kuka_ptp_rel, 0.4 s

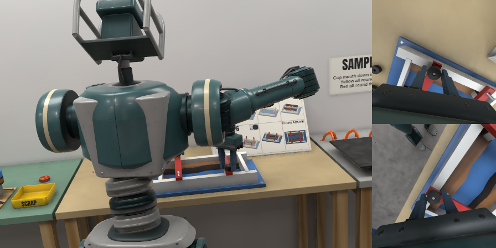R joints 102 56 -119 122 -95 70 -80, 373 -230 984, 0 1 -100, 58 82 1, 37. L joints 90 1 -107 57 -80 76 79, 541 -16 984, 0 0 -100, 41 -91 0, 37. Torso joints 490. Base. Camera -1077 -332 1550, 95 16 -26, 14 -99 -9

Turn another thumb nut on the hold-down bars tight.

R: PTP_REL {A1 0.70, A2 -0.29, A3 -0.72, A4 0.02, A5 0.11, A6 -0.02, A7 -17.21}
L: PTP_REL {A1 0.32, A2 -0.02, A3 -0.50, A4 0.14, A5 0.45, A6 -0.36, A7 17.43}
